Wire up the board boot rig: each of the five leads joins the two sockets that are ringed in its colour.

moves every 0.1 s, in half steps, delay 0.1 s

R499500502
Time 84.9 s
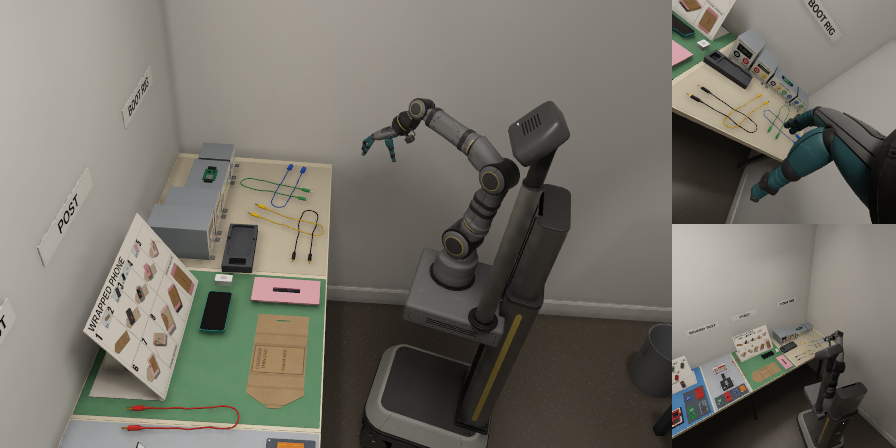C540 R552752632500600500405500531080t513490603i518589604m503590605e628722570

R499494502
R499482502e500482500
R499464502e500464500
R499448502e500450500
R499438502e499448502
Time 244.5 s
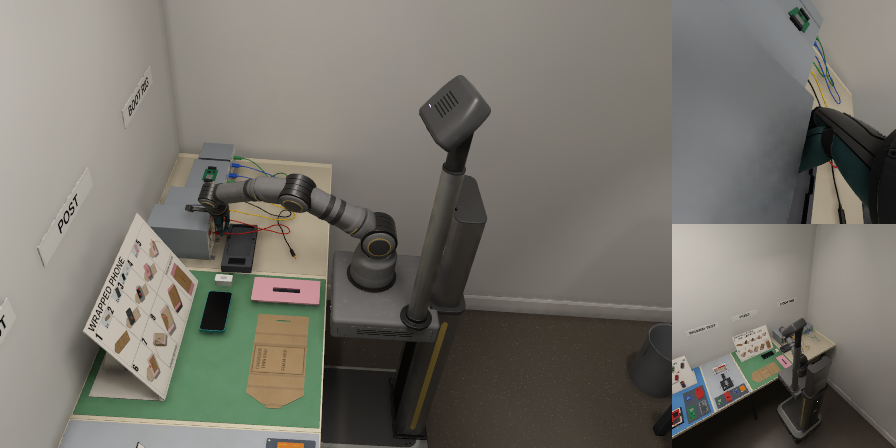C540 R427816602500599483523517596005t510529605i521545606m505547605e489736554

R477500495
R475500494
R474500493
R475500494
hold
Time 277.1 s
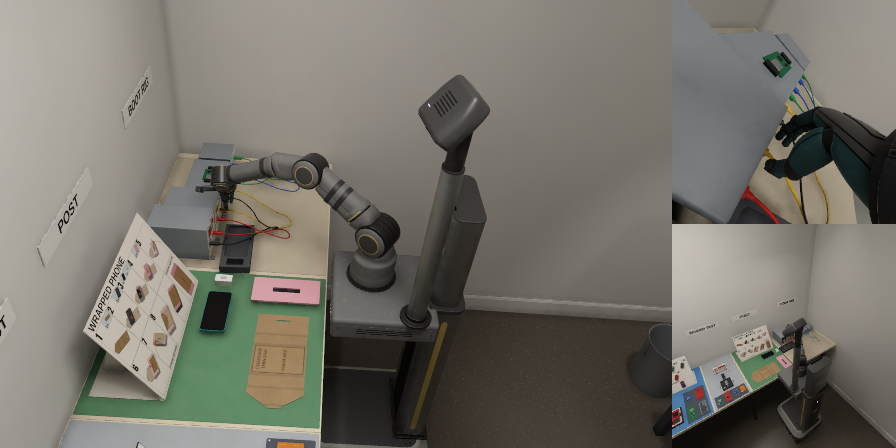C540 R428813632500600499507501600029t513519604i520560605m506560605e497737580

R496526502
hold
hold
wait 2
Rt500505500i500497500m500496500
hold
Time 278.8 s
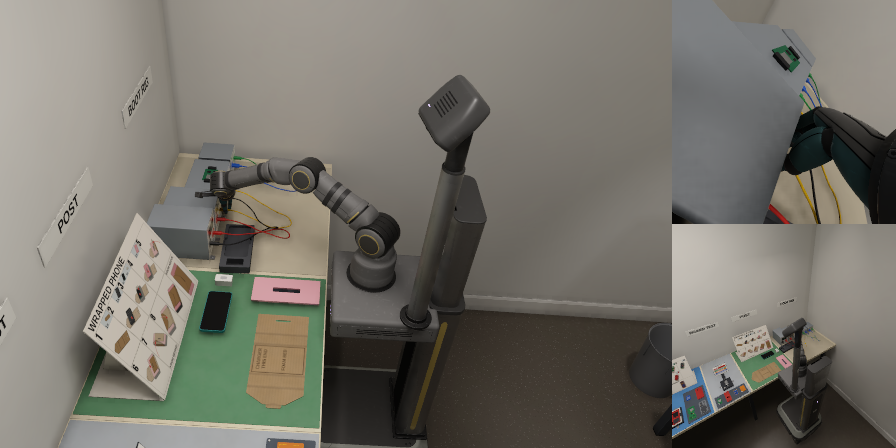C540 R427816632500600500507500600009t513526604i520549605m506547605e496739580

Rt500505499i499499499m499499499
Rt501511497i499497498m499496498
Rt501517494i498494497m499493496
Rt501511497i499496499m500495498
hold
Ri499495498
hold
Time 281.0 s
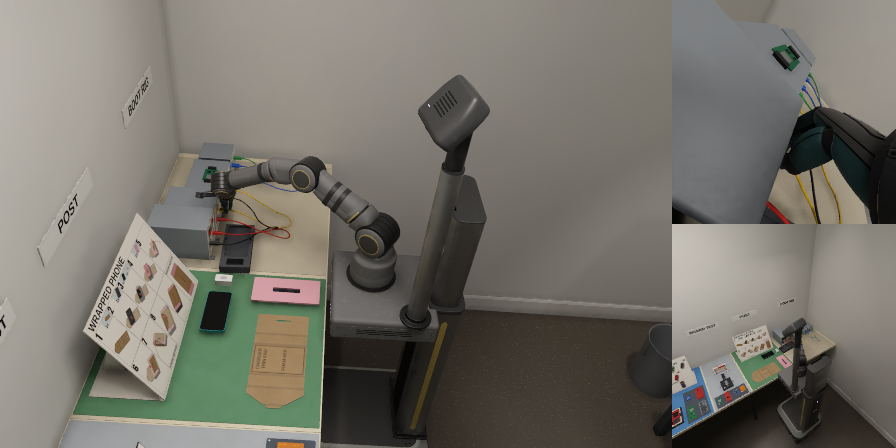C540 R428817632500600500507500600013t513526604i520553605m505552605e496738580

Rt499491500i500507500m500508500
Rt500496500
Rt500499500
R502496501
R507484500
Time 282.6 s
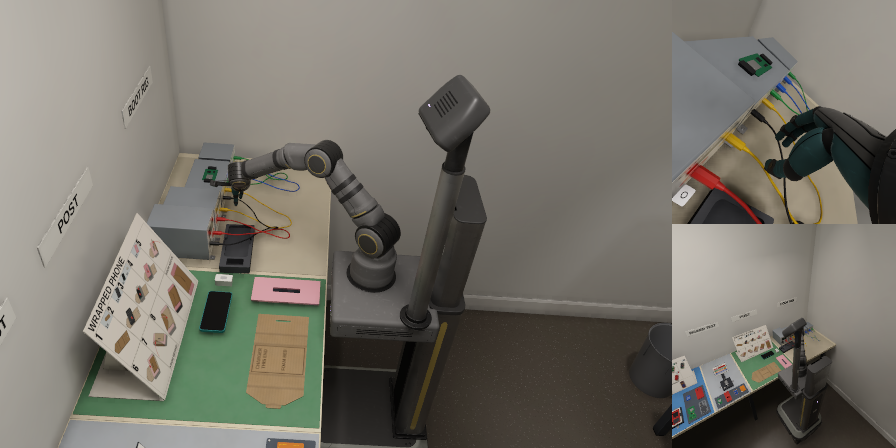C540 R437805632490599500507500600029t513519604i520560605m505560605e506723578

B500484500
B500472501
B500461501
B500452501
B500445501
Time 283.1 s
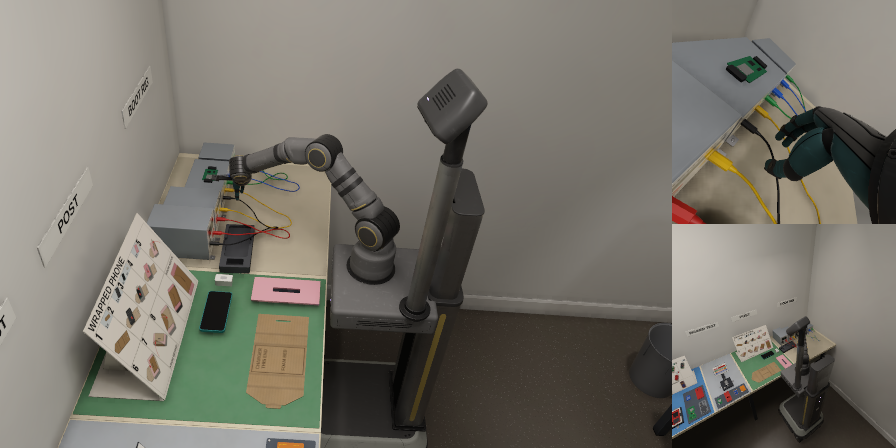C540 R437805645490599500507500600029t513519604i520560605m505560605e507723594

B499439501
B499434501
B500432501
B500433501
B500436501
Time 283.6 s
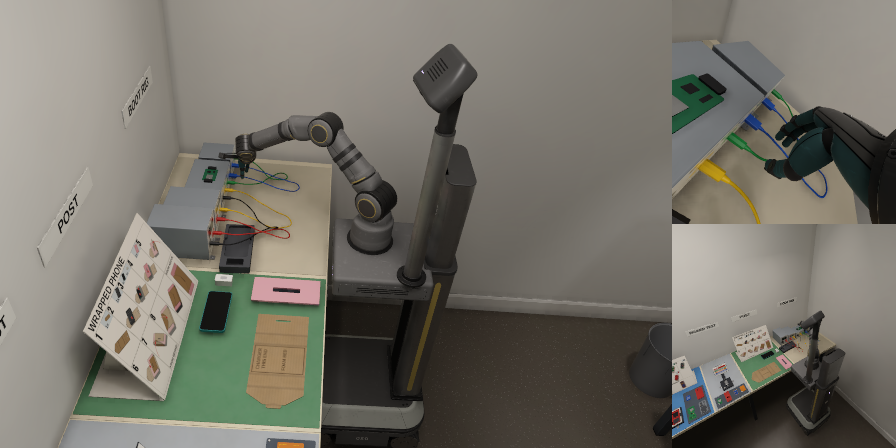C540 R437806682490599500506500600029t513519604i520560605m505560605e507723629

B500441501
B500447501
B499455501
B499465501
B500476500
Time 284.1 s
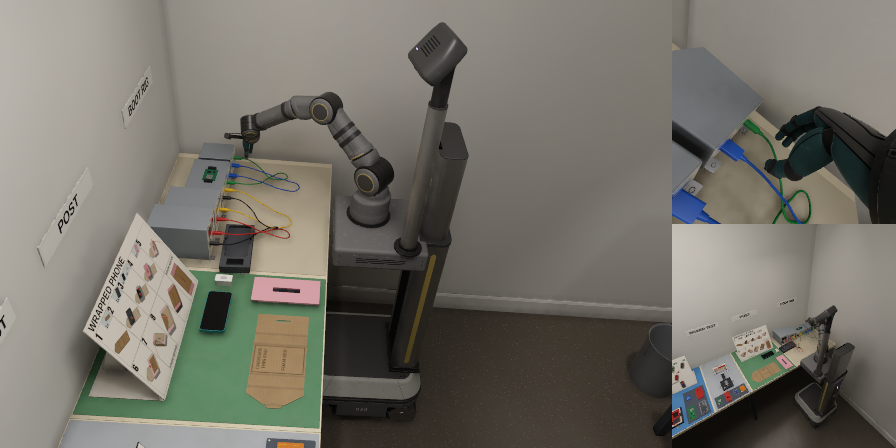C540 R437806708490599500506501600029t513519604i520560605m505560605e507723655

B501488500
hold
hold
hold
hold
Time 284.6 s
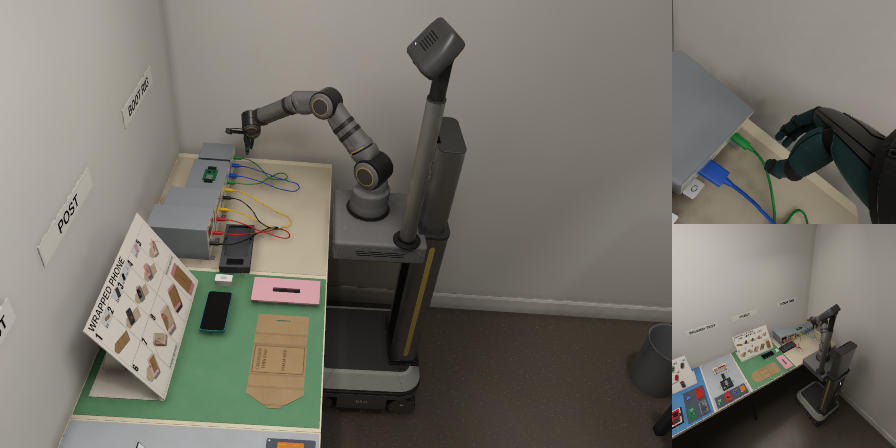C540 R437805711490599500506500600029t513519604i520560605m505560605e507723658

hold
hold
R496500500501500498500
R475506506499500490500
R456516510499502483500
R452534508499502483500
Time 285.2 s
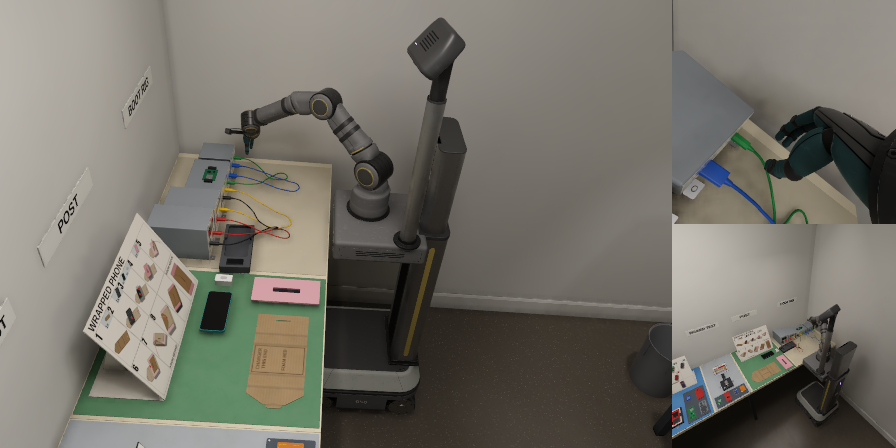C540 R434806712495600500506500600029t513519604i520560605m505560605e504727659

R462550504500502488500
R477552502
R488542500
R496526500
hold
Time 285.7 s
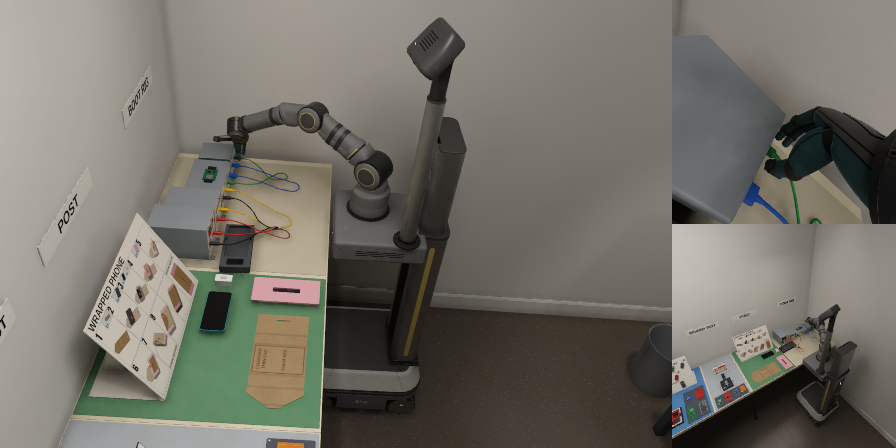C540 R429816712500600500507500600029t513519604i520560605m505560605e497738660

hold
hold
Rt500502500i500498500m500498500
Rt500504500i500496500m500496500
Ri500496500m500496500
Rt500504500i500496500m500496500
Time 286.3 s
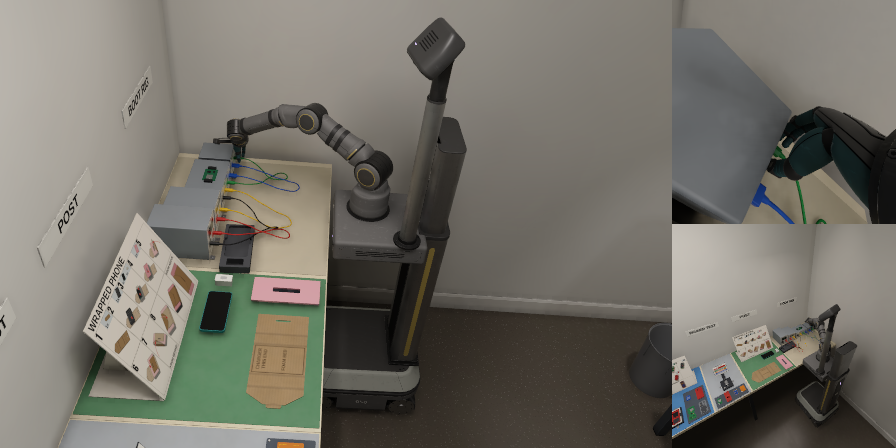C540 R428816712500600500507500600023t513521604i520557605m505557605e497738660

Ri500496500m500496500
Rt500503500i500495500m500496500
Rt500503500i500495500m500496500
Rt500503500i500495500m500496500
Rt500503500i500495500m500496500
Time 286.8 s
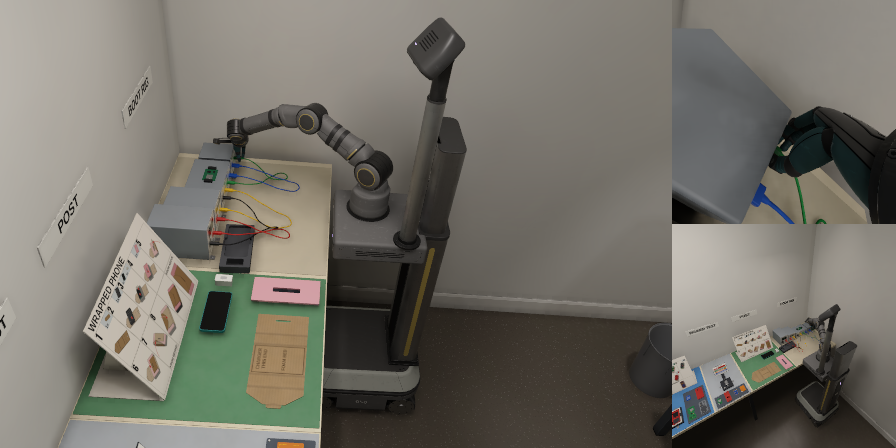C540 R428816712500600500507500600012t513526604i520550605m505551605e497738660

Rt500503500i500495500m500496500
Rt500502500i500500499m500496500
Rt500499500i500501499m500495500
Rt500501500i499497499m501500500
Rt500507498i499494499m500498498
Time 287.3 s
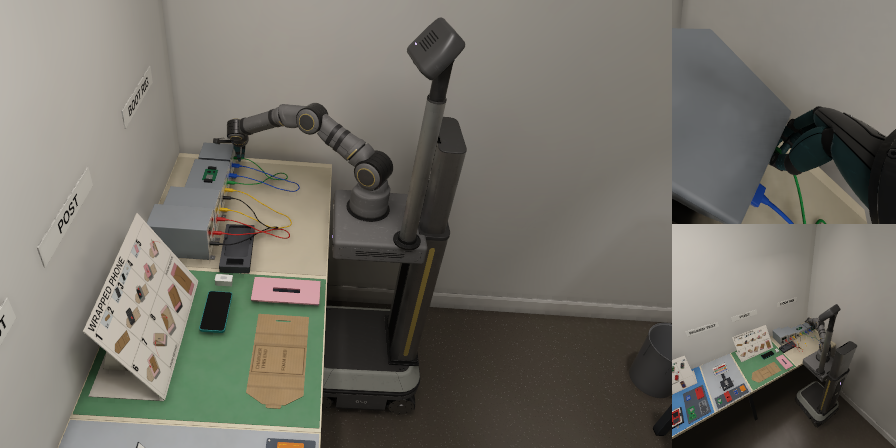C540 R428816712500600500507500600009t513526604i520549605m505547606e497738660

Rt501514496i498491498m500495497
Rt501517494i498490497m499493496
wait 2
Ri498490496
Rt502515495
R502500501
hold
R504500500
hold
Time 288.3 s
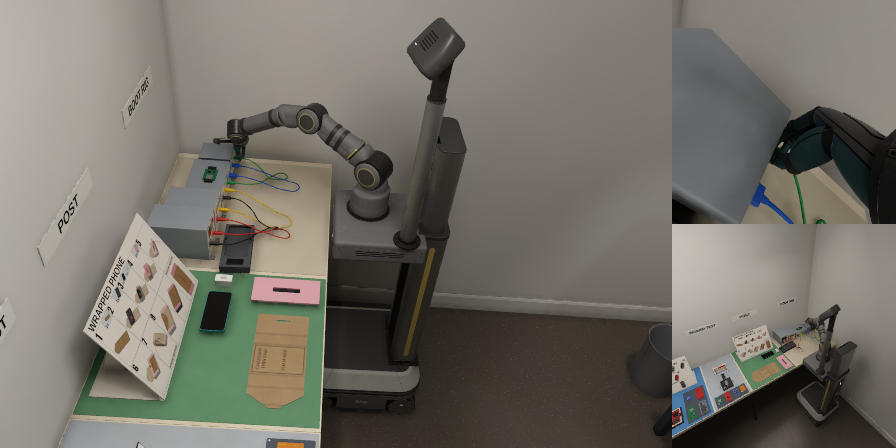C540 R429816712500600500507500600006t513528604i521547606m505546604e497738660

R504500500
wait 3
Rt500510497i498495498m500498499
Rt500499499i500505499m500507500
Rt499492500i501511500m500513501
Rt499490501i501511500m500513501
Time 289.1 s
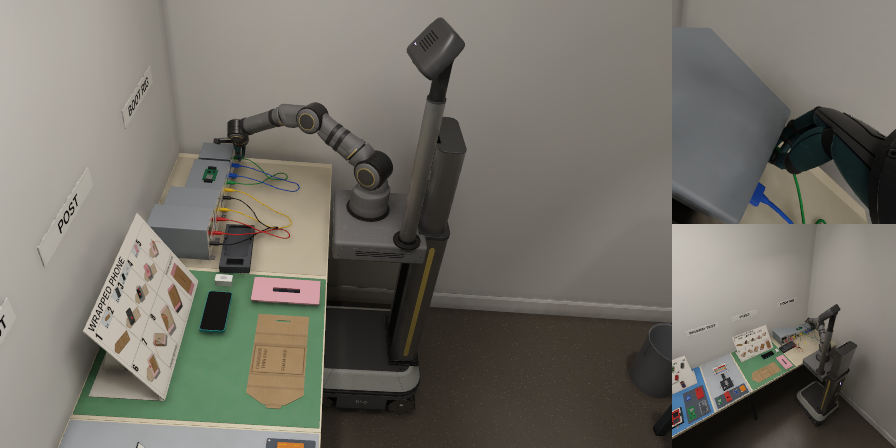C540 R429817712500600500507500600010t514528604i520550605m505550604e497738660

Rt499491501i499508500m500508501
Rt500496500i499503500
hold
R502496501
R507484500
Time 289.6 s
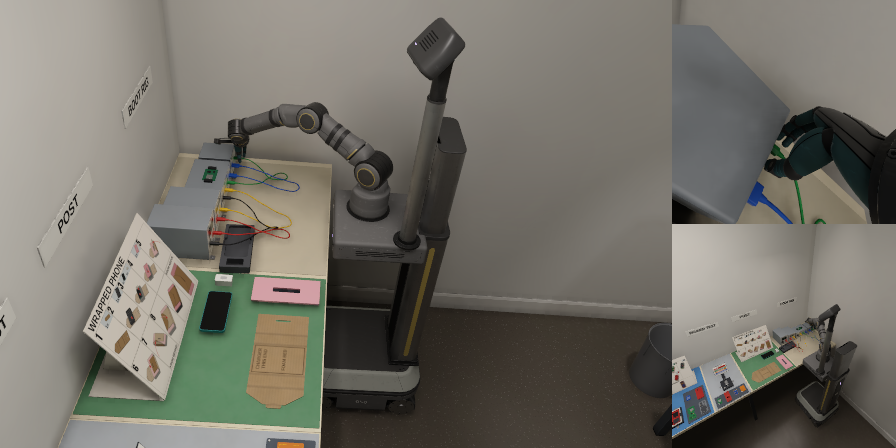C540 R429817712500600500507500600028t513519604i520560606m505560605e497738660

R514468500501500503500
R529454499500500507500
R540450500500500514500
R543456499500500514500
R536464499501500513500
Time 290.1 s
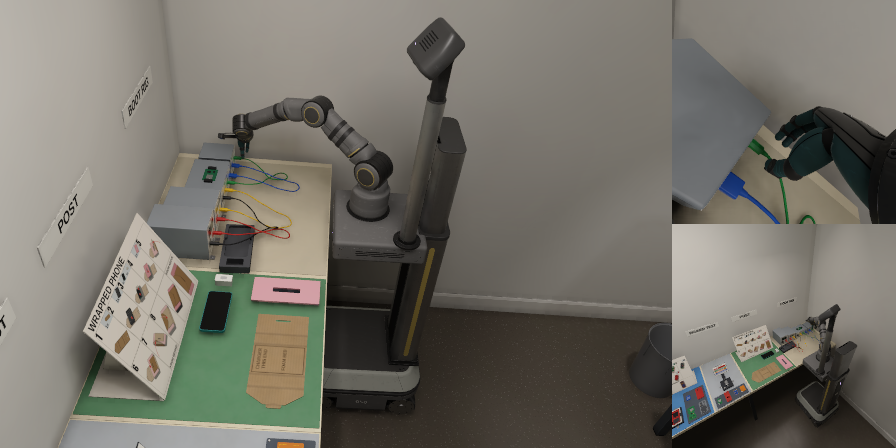C540 R435808712493600501507500600028t513519604i520560606m505560605e504726658

R522478499500500507500
hold
hold
hold
hold
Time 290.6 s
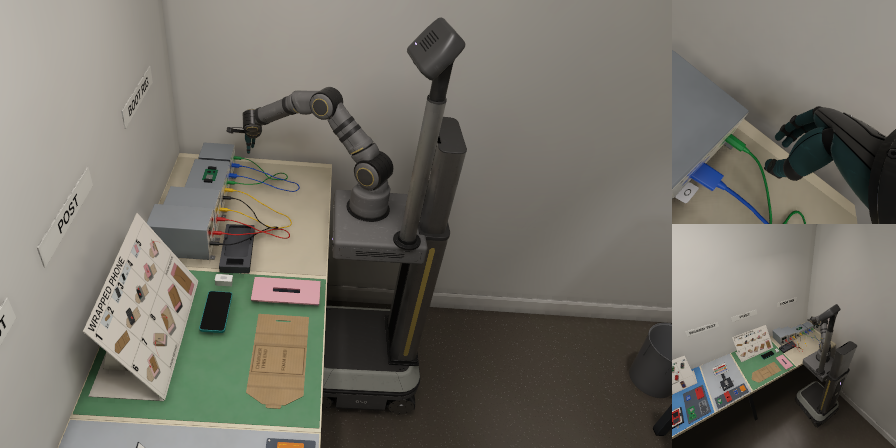C540 R438805712490599501507500600028t513519604i520560606m505560605e507722657

hold
R488502481500500496500t500498500i500502500m500502500
R474506462499500490500
R457512440500500486500e466530490
R450520433498500485500
R459534448499500487500
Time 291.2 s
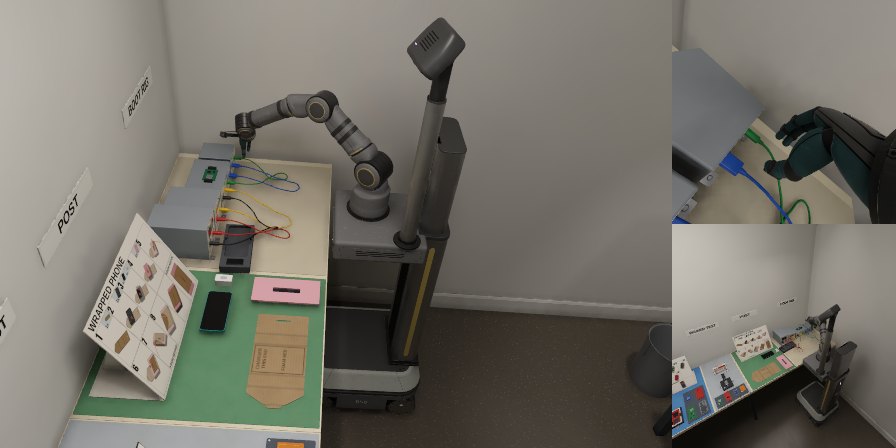C540 R431808702498600500507500600032t513517604i520562606m505562606e502727656

R470544472
R485546490
R493538500
R497524501
hold
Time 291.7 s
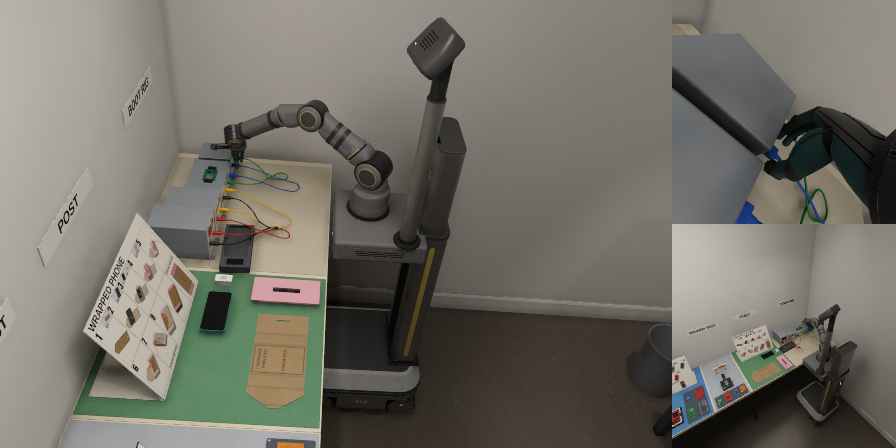C540 R428816700500600500507500600032t513517604i520562606m505562606e497734655

hold
hold
Rt500503500i500496500m500497500
Rt500505500i500494500m500494500
Ri500494500
Rt500504500i500494500m500494500
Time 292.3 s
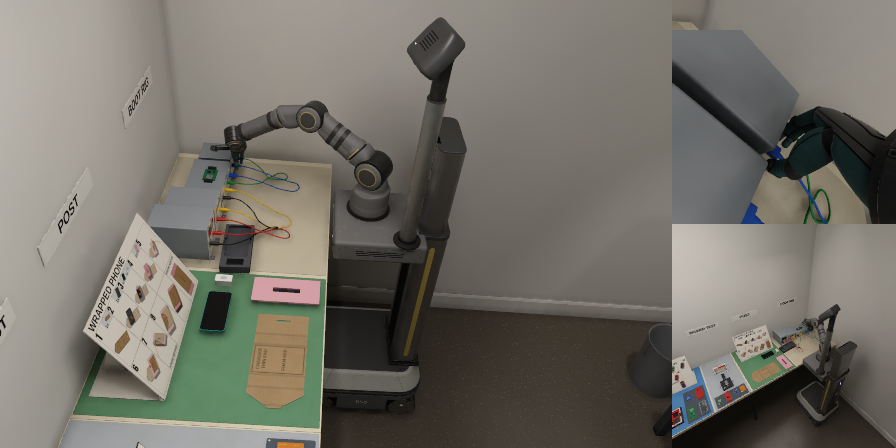C540 R428816700500600500507500600023t513521604i520557606m505557606e497734655

Rt500504501i500494500m500494500
Rt500504501i500494500m500494500
Rt500504500i500493500m500494500
Rt500501499i500497499m500494499
Ri499499499m500494499
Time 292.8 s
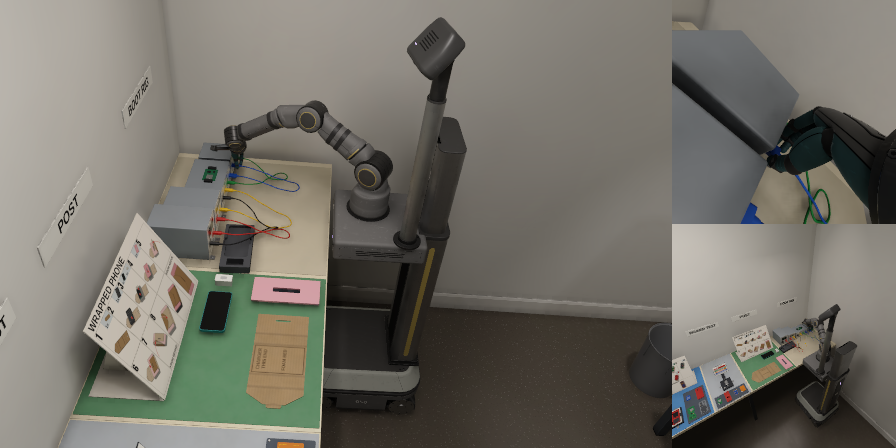C540 R428816700500600500507500600013t513524605i521550606m505549606e497734655

Rt500507499i499495499m500498499
Rt501514497i499492498m500497498
Rt501516496i499491498m500496498
Rt501514496i498491497m500495498
Rt501514496
Rt501516495i497489496m500496498
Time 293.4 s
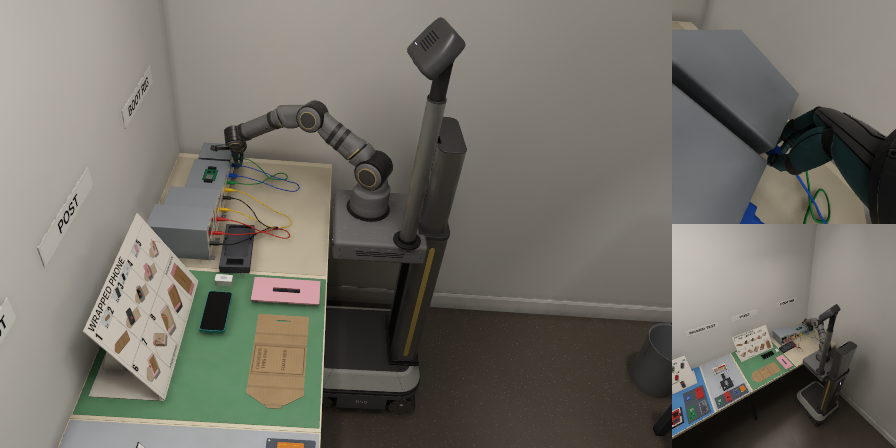C540 R428816700500600500507500600010t513526605i521550606m505547605e497734655

Rt501517494m500496497
Rt501518494i497488496
hold
Ri498488495
R502500501
R504500500
hold
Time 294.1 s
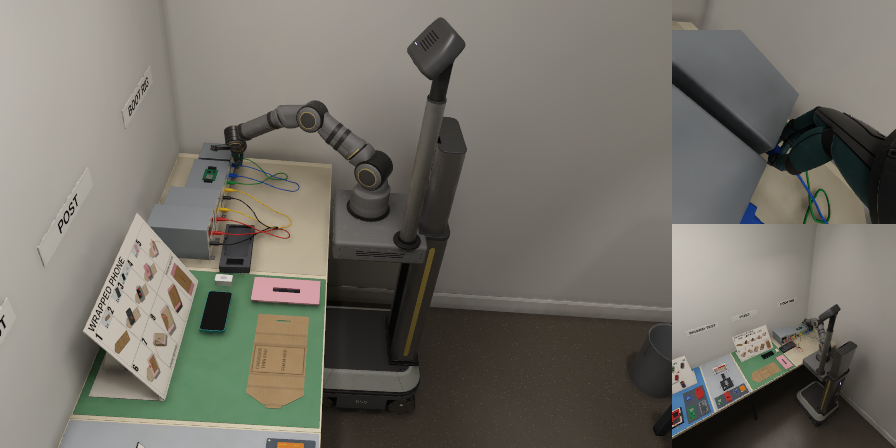C540 R428816700500600500507500600009t513526605i521550606m505546604e497734655

R504500500
hold
hold
Rt501513496i497490497m500498500
Rt500504499i499497499m500499500
Rt500499500i500501500m500501500
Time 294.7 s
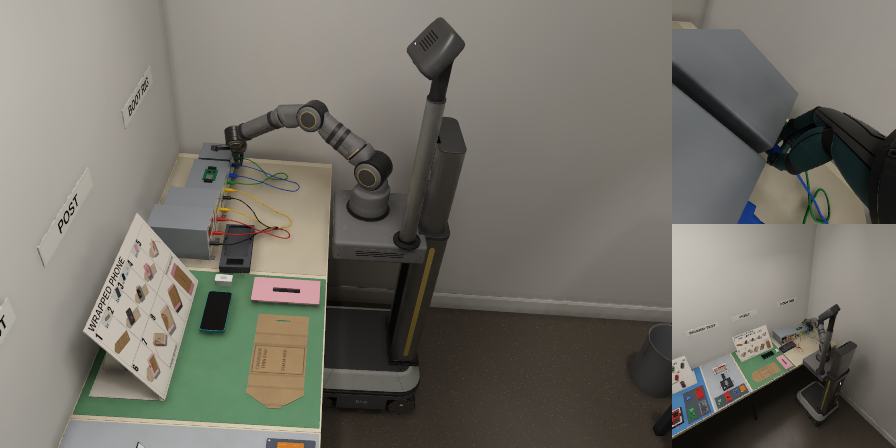C540 R429816700500600500507500600010t514526605i522551606m506546604e497733655

Ri500501500
Rt499498500i500502500m500502500
Rt499498500i500502500m500503500
Rt499495499i500506499m500507500
Rt500491500i499510499m500512501
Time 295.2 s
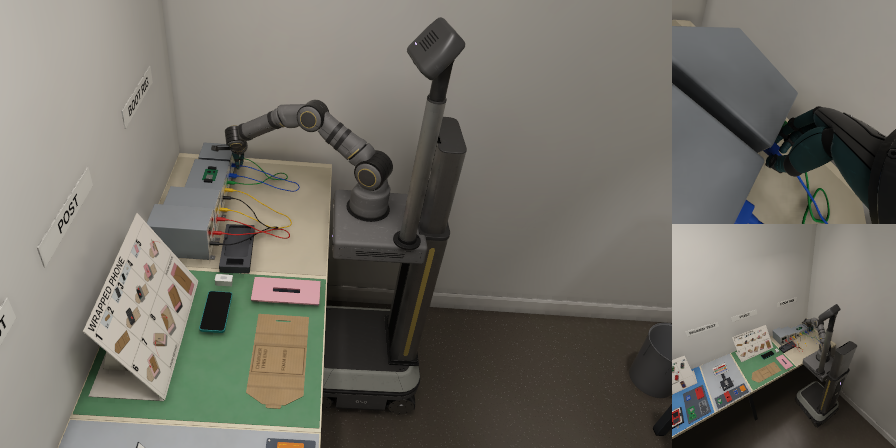C540 R429816700500600500507500600017t513522605i522554606m505550604e497733655

Rt500494500m500511501
Ri499505500
Rm500503500
hold
R502496501m500501500
R507484500
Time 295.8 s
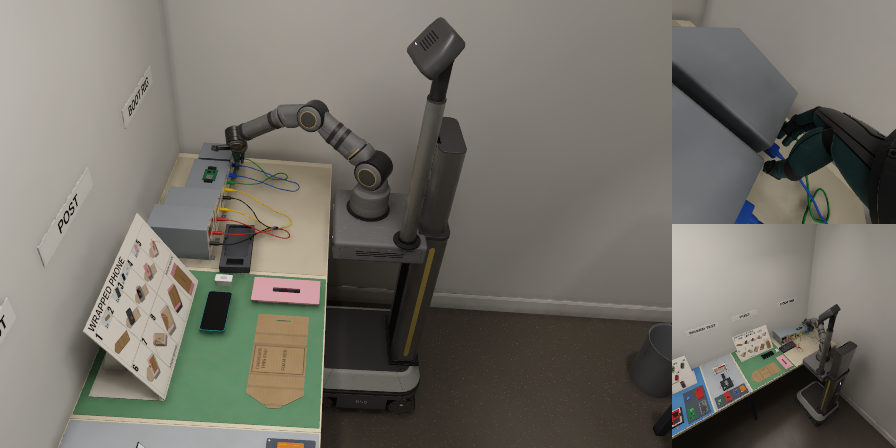C540 R429816700500600500507500600033t513516605i520563606m506561605e497733655

R514468500501500503500
R529456499501500510500
R540450500500500514500
R543456499500500514500
R536464499500500512500
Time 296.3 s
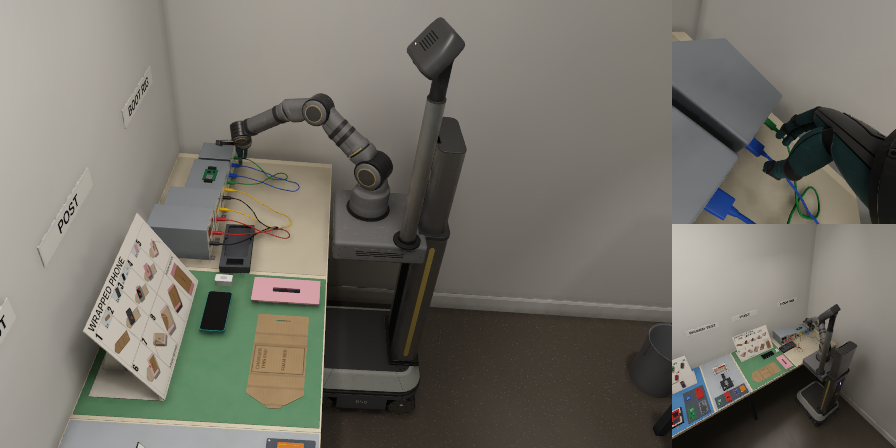C540 R435807700493600500507500600033t513516605i520563606m506562605e505722653

R522480499500500507500
hold
hold
hold
R488500478500500496500
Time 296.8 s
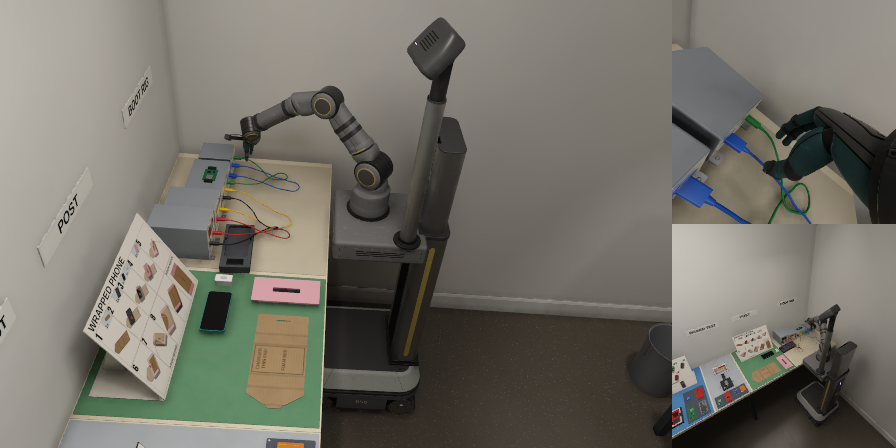C540 R438805700490599501507500600033t513516605i520563606m506562605e508719652

R475504453501500491500
R461510423500500486500
R454518412498500485500e457538482
R458532428499500487500
R469546459
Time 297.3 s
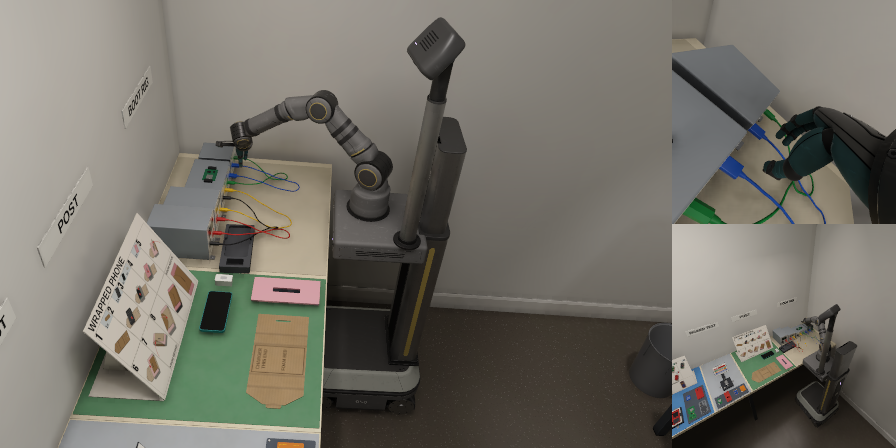C540 R430808685498600500507500600033t513516605i520563606m506562605e501725649

R482550484
R490544496
R496528500
hold
hold
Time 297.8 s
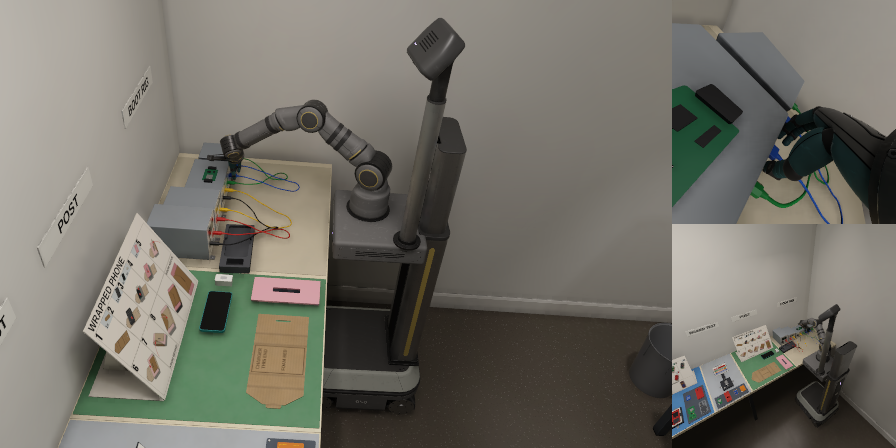C540 R428816683500600500507500600033t513516605i520563606m506562605e497730648

hold
Rt500504500i500496500m500498500
Rt500506500i500494500m500496500
Ri500494500m500496501
Rt500505500i500494500m500496501
Rt500505500i500494500m500495500
